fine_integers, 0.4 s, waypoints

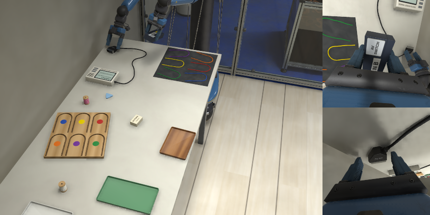R 627 -191 30, 57 6 -82, -11 99 0, 74. L 599 118 201, 31 -18 -93, 17 -95 24, 58. Base. Camera 1992 1309 1311, -57 -46 -67, -62 78 -1
62712,-19075,2963,-1382,25285,416,7400,59883,11772,20116,28782,3096,4332,5765,0,0,0

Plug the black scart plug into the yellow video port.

63454,-18951,1842,-1571,25279,467,7400,59887,11805,20148,28775,3097,4310,4766,11,-10,1
